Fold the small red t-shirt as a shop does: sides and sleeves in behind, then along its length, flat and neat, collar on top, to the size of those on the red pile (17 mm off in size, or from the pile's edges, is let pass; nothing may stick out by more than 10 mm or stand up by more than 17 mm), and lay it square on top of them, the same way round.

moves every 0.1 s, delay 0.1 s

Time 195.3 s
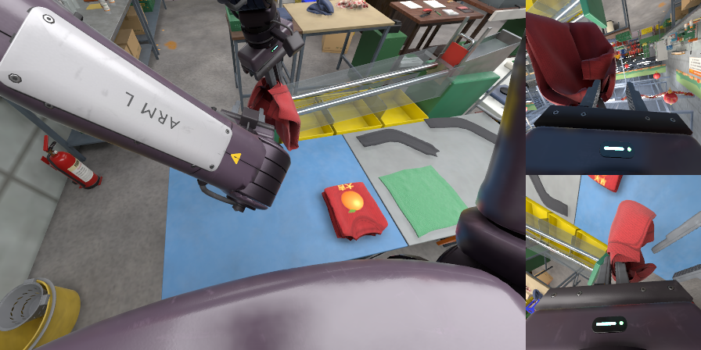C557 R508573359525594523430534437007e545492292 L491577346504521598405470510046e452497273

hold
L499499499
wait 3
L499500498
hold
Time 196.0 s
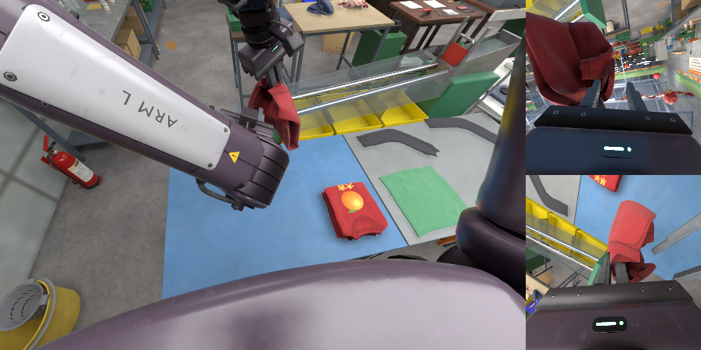C557 R508573359525594523430534437007e545492292 L491577346504521598405470510046e451497273

hold
L500499498
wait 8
L500500499
L502501504e494506507
L504503509e488512512
L503504513e489511511
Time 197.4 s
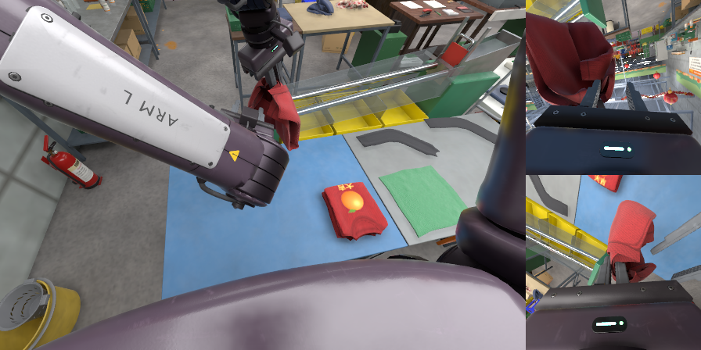C557 R508573359525594523430534437007e545493292 L491577348504520598405470510046e449500275

L501503515e489510509
L500502513e488509508
L500502508500500500460e490508507
L500500504500500500460
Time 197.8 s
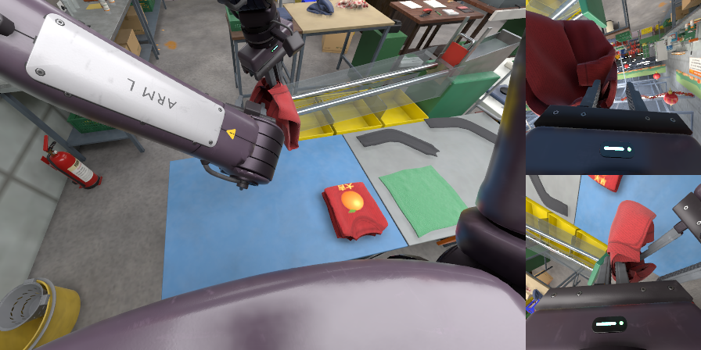C557 R508573359525594523430534437007e545492292 L492579354503521598405469510046e445503278

L500500501500500500460
hold
L501500498500500500461
hold
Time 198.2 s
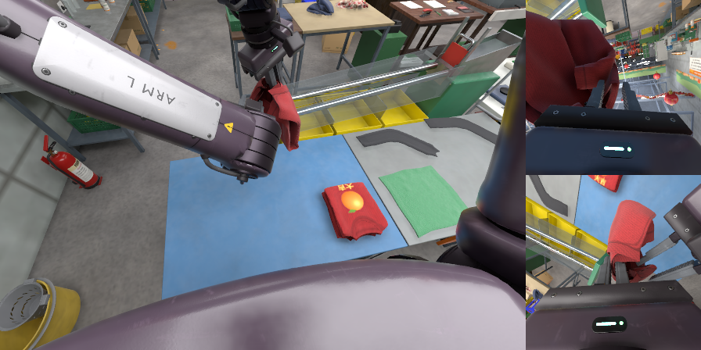C557 R508573359525594523430534437007e545492292 L492579356503521598405469510017e444504279

hold
L499499498
hold
hold
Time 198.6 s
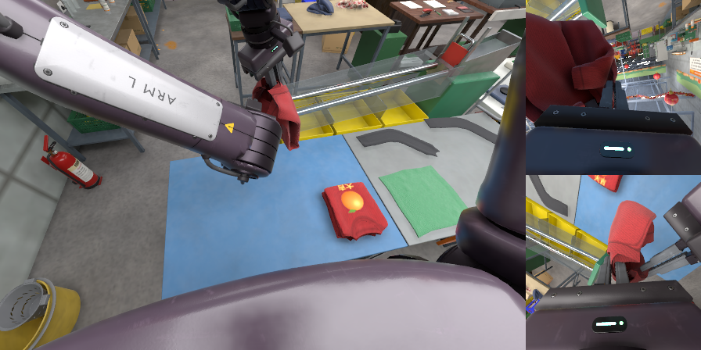C557 R508573359525594523430534437007e545492292 L492579356503521598405469510003e444504279

hold
hold
hold
hold
hold
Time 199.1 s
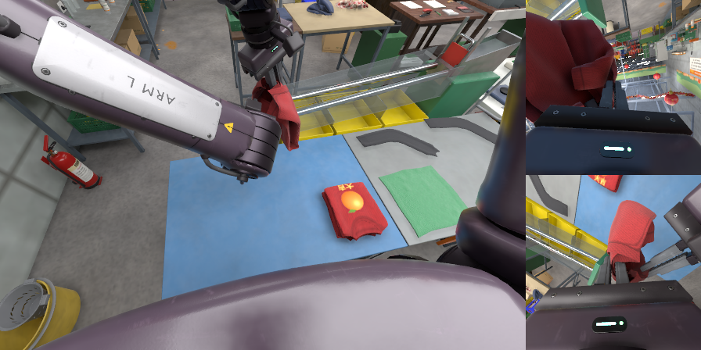C557 R508573359525594523430534437007e545492292 L492579356503521598405469510003e444504279

hold
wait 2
R500498498500500500527
L499500498
R499497497 L498501498
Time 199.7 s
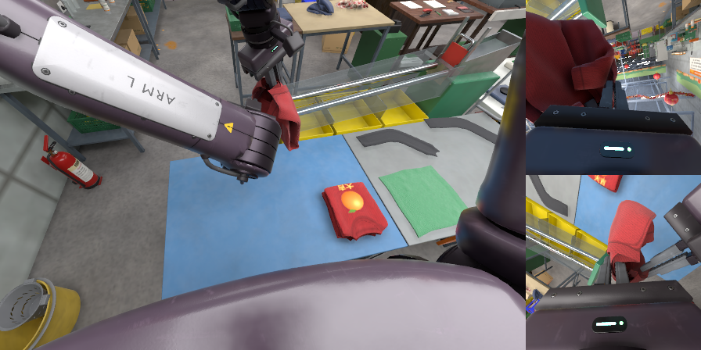C557 R508573359525594523430534437007e545492292 L492579356503521598405469510003e444504279

R499496497
R500494497 L498501498
R501492498
R503491500 L499500498
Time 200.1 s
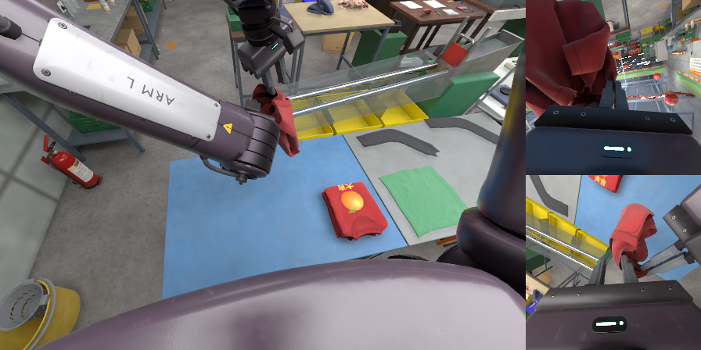C557 R508571358525594523430534437034e545492291 L492580356503521598405469510003e444504279

R505491501500500500506 L498500497500500499500
R505495501499499501500 L496500496497498496500
R504498500498498501500 L493499496495495493500
R505500500497496502500 L492499495494494491500
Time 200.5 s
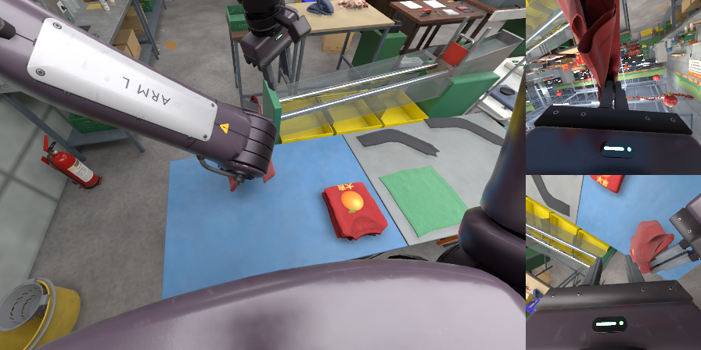C557 R510568360524594522431533436040e547491291 L490580355502524597404474509003e441504279

R507500501496495503500 L492500494493494491500
R510500502496495504500 L491499495493494491500
R512500502495494504500 L492498495492494490500
R513500502494493504500 L492498494492494489500
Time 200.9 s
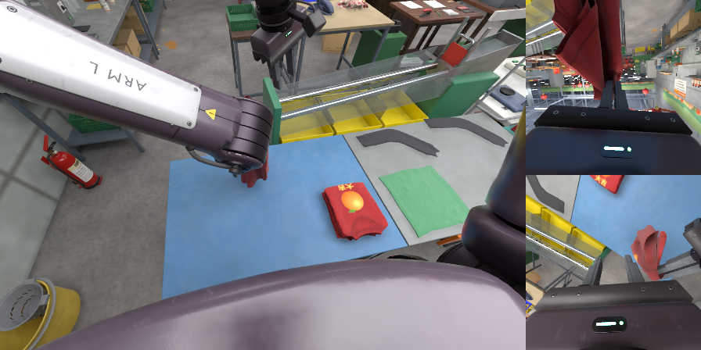C557 R514568361518597518434525429040e553491292 L486580354497534594401488502003e434504278

R513500502494493504520 L491498494492494489500
R513500502494493504500 L491498495492493489500
R513501502495493505530e507502502 L491498495492493489500
R512501502495492505500e508503502 L491497495492493489500
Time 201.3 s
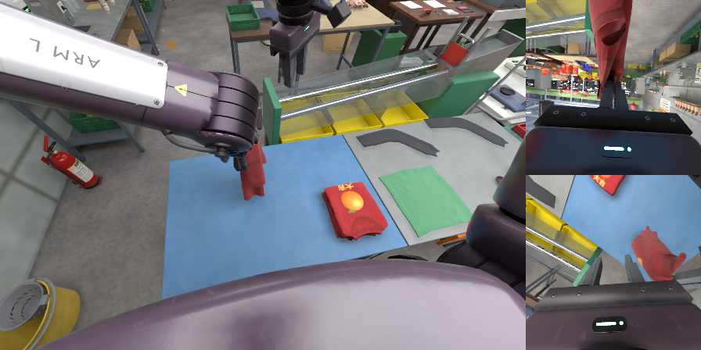C557 R520569363510599510442514420050e558492292 L483580352495547588400504492003e426504276

R511501500496492506500 L491497494491493489500
R510503499498492507500 L491497494491492488500
R511505499499492508500e527512506 L492496494491492487500
R511507498499492509500e531516508 L492496494491492488500e483502494
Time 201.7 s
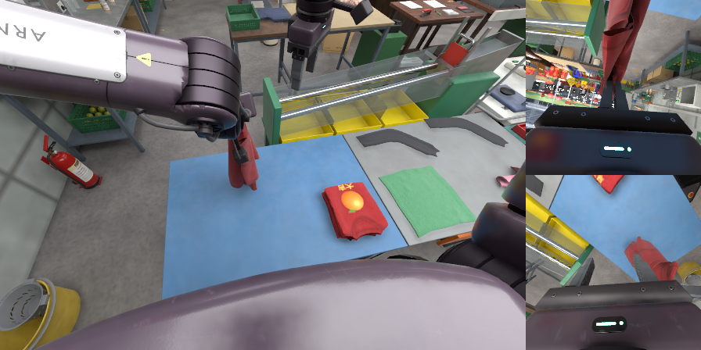C557 R525570363499600506451505413070e568495293 L479579350495559581404520479003e418505274

R512510498499492509500e531517507 L492496495491492488500e484503494
R512512497500492509500e529517504 L493496495490492487500e483505495
R511513496500492509500e528518503 L492496494490492487500
R510514495499491509500e527521504 L492495494490492487500
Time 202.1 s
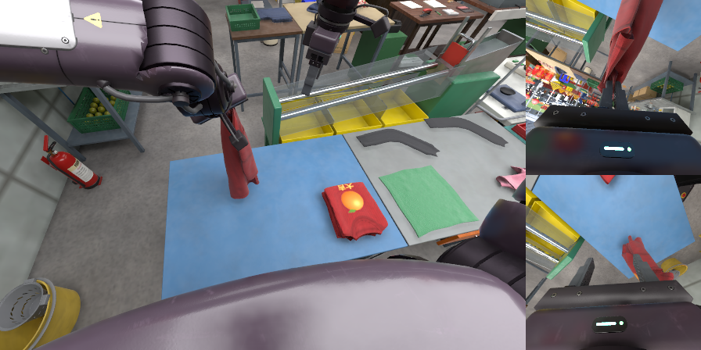C557 R530575363485599504462498407070e583502294 L476577348499571570413534464003e411506271

R510516494499491510500e526524505 L492494494490492487500
R509518494499491510500e525526503 L492495494490492487500
R509518494500492509500e521526503 L493494495491492487500
R508518493500492509500e519525502 L493493495490492487500
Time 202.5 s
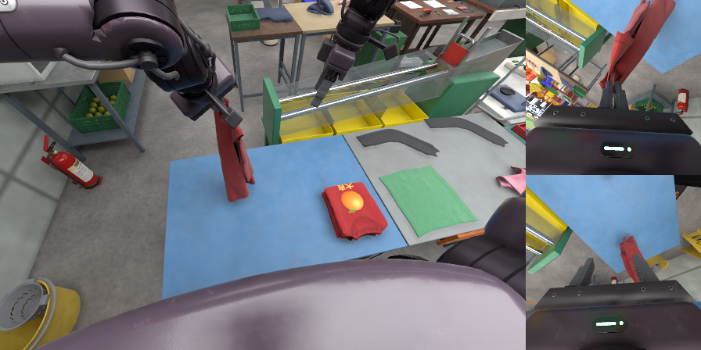C557 R535583361470595499476492403070e595513294 L473575346506581559426543448003e404509269

R507518493499491510500e515521501 L494493494490492486500
R505518493499491510500e512520502 L494493494490492487500
R504518493499492509500e510521503 L494492494490491487500
R503517493500492509500e508519502 L495493494490491487500
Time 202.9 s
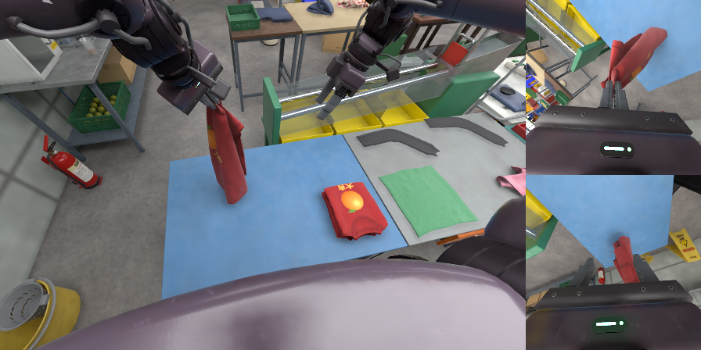C557 R538591359456590493491488401070e602523294 L470572345516587547443547433003e399512267

R501517493501493508500e508519501 L495493495490492487500
R499516492501495507500e508518500 L495492495490492487500
R499517492501496507500e507516499 L496491494491492487500
R499517492502497507500 L496491494491492487500
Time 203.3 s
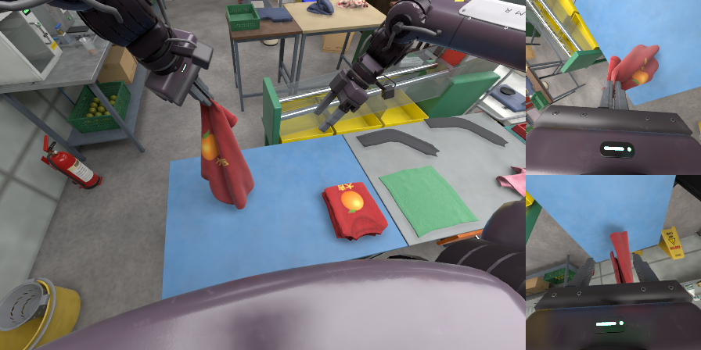C557 R539599356447584489502488401070e607531292 L468569343529589536462545420003e394515265

R498516492502497506500 L496491495490493487500
R497516492502497506500 L497491495490493487500
R496517493501497506500 L498492495491492488500
R496517493501497506500 L498491496491492488500
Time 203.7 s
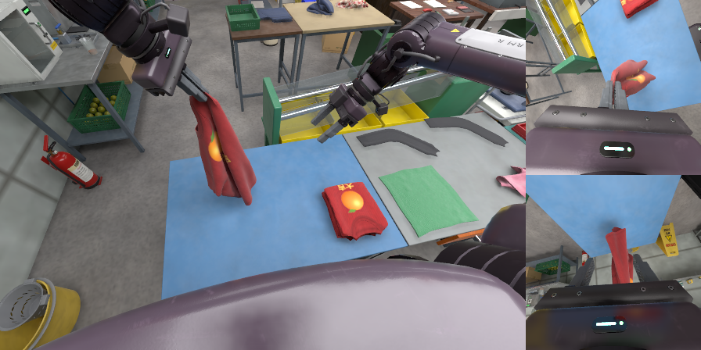C557 R538607354439579489508492401070e610536291 L467566341542586527480538410003e391519264

R495516493502497505500 L498491496491493488500
R494515492502497505500 L498491495492493489500
R494515492502497505500 L499491495492493489500
R495514492501497505500 L499490495492494489500
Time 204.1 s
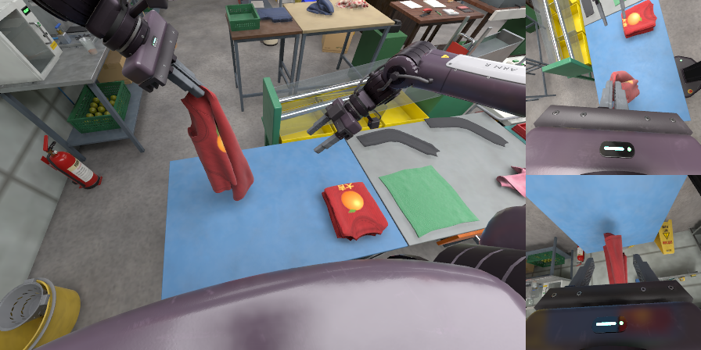C557 R536615351434574487513495401070e612540290 L467562340554581522496528404003e388523263

R495514493501498505500 L499491495492494489500
R494514493501498505500 L499491496492493489500
R494513493501498504500 L500491496492494490500
R494512494501498504500 L500491496492494490500
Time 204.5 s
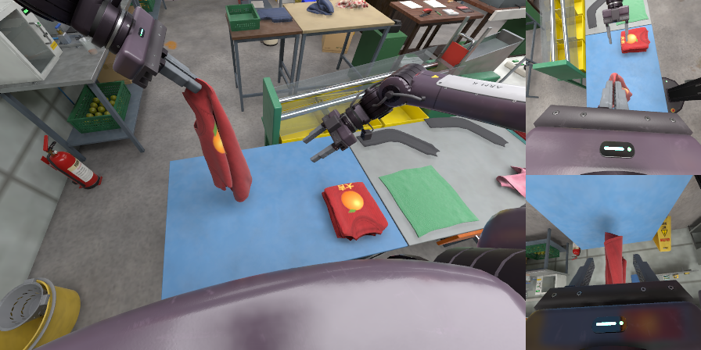C557 R534622348429569485518497402070e612544290 L467558339565574518509515402003e385527262

R494511494501498504500 L500491496493494490500
R495510494501498503500 L500491496493495491500
R495508494501499502500 L500492496494495492500
R497505496501500502500 L500495497497497495500
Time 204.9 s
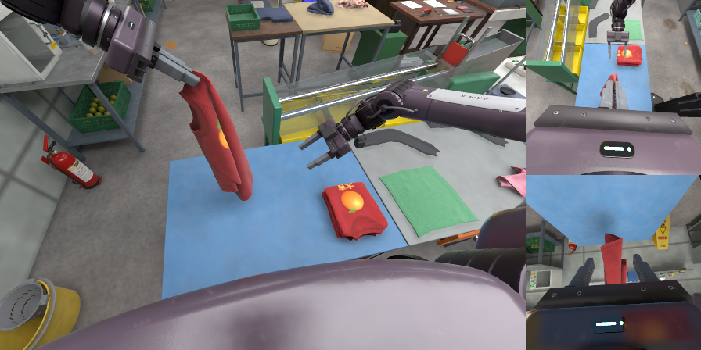C557 R532627347426565484521499402070e612546290 L467554338573566516519502402003e383532260

hold
hold
hold
hold
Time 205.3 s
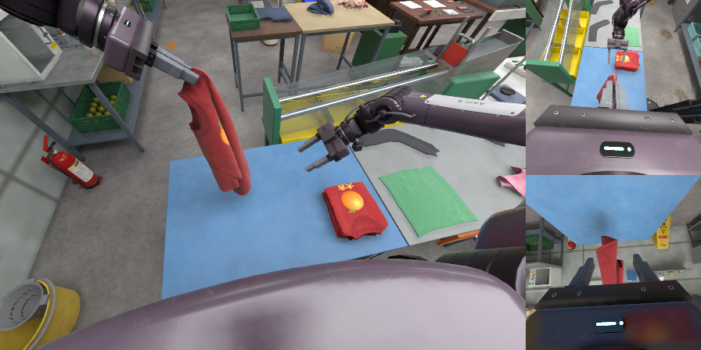C557 R531628346425564484520500402070e612547290 L467554338575564516520500402003e382532260

hold
R498499499
R497498499
hold
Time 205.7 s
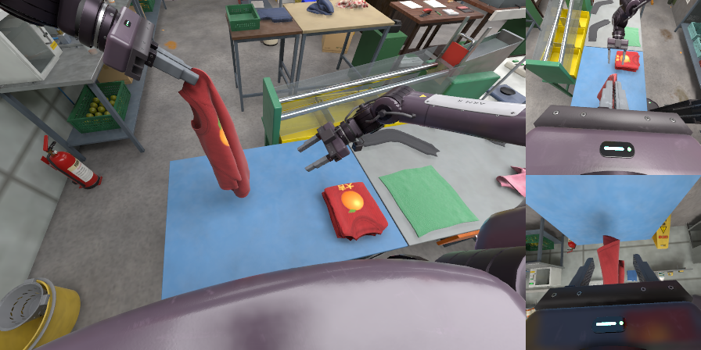C557 R531628346425564484520500402070e612547290 L467554338575564516520500402003e383532260

hold
hold
hold
hold
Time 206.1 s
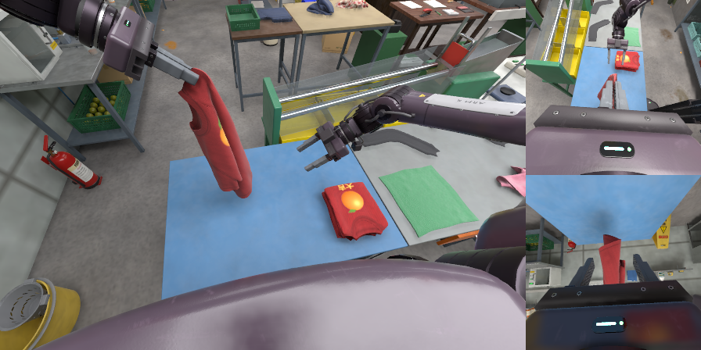C557 R531627346425564484520500402070e612547290 L468554338575564516520500402003e383532260

hold
hold
hold
hold
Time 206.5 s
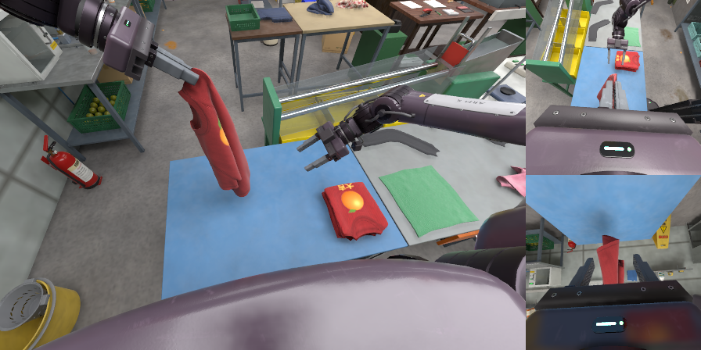C557 R531627346425564484520500402070e612547290 L467554338575564516520500402003e383532260

hold
hold
hold
hold
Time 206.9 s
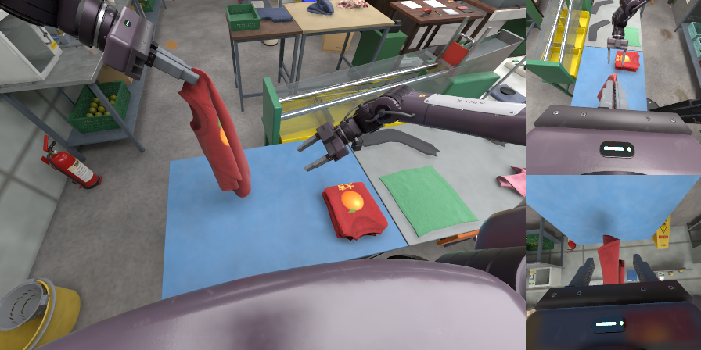C557 R531627346425564484520500402070e612547290 L467554338575564516520500402003e383532260

hold
hold
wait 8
R498500498500498500500
R496501498 L499499497500501500500
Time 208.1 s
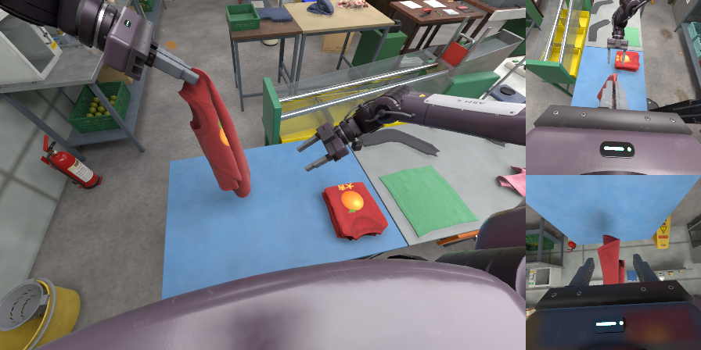C557 R531627346425564484521500402070e612547291 L467554338575564516520500402003e383532260

R494502497499497501500 L499499497500502500500
R493501496499496502500 L499499497500503500500
R492502497499496502500 L499499496500505500500
R491502497499495502500 L499499495500506501500
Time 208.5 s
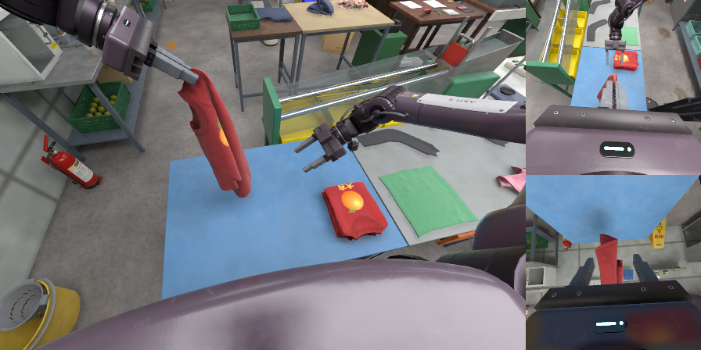C557 R528629346424562480526499403070e609547294 L467554337575564513517500401003e383531261

R490503496499494502500 L499499495500507501500
R490503495499494503500e487499514 L499499495500508501500
R489503495498494503500 L499499494500508501500
R488503496498494503500 L499499493500509501500
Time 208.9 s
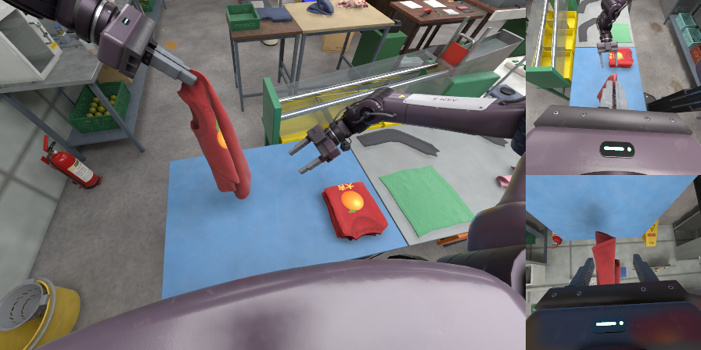C557 R524630344424559471534499406070e604547299 L467553336575566504505501400003e386528263

R487505495498493503500 L499500493500510501500e512485507
R487504495499493503500 L499500493500511501500
R487505495498493503500 L499499493500511501500
R486505495498492504500 L499499493500511501500e517478506
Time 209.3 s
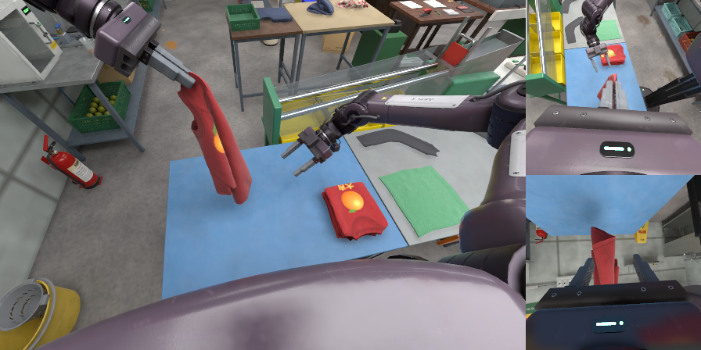C557 R518632343425554462544498410070e597549305 L467554333574567493490501401003e391522265

R486505495498492504500 L499500493500512501500e519475504
R487504495498493504500 L499500492500512502500e521476504
R487504494498493503500 L499499492500511502500e522477504
R487504495499492503500 L499499493500511501500
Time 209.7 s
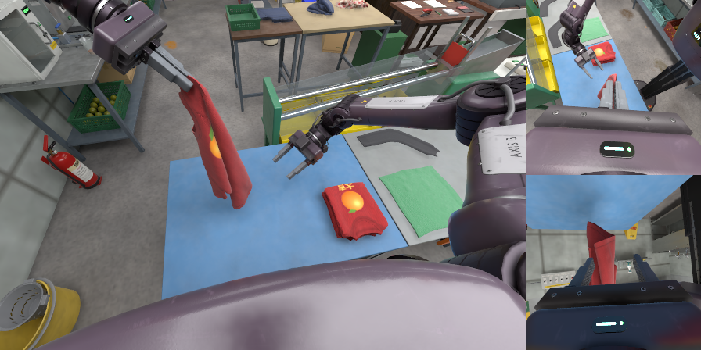C557 R513635341427548451555498416070e589552310 L466554331570568480472500404003e398511266

R487504495499493503500 L499500493500511501500
R488504496498494503500 L499500494501510501500
R489504496498494503500 L500499494501509501500
R489503495499494503500 L499499493500508501500
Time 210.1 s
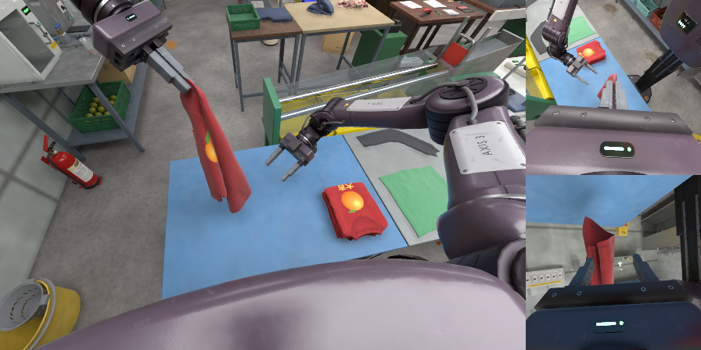C557 R507638340431543442564498423070e580556313 L466554329565570470458501409003e407504267

R490502495499494503500 L499500494500507501500
R491502495499495502500 L499500494500506501500
R492502496499496501500 L499500495500505500500
R493502497499496501500 L500499496500504500500
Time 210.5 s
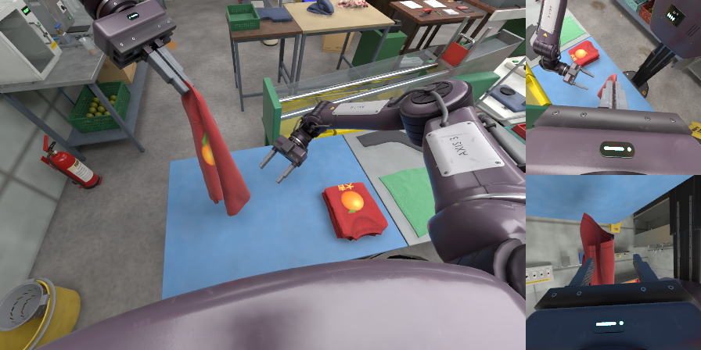C557 R503639338435540436570500429070e573558315 L466554327561571464449500414003e412500267

R494502497499497502500 L500500497500503500500
R495501497500498502500 L500500498500502500500
hold
L500499497
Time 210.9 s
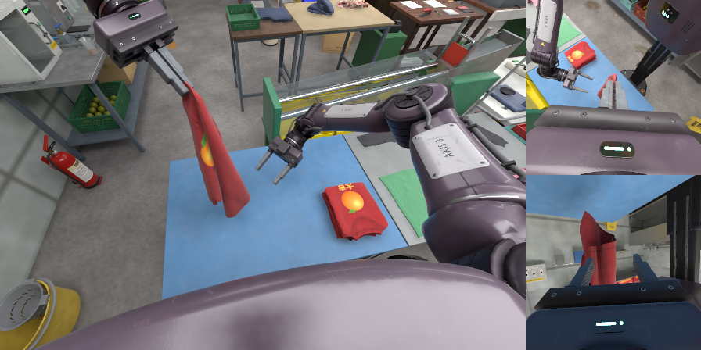C557 R501640338437537432573501432070e570560316 L466554327559571461445500416003e414499267

hold
hold
hold
hold
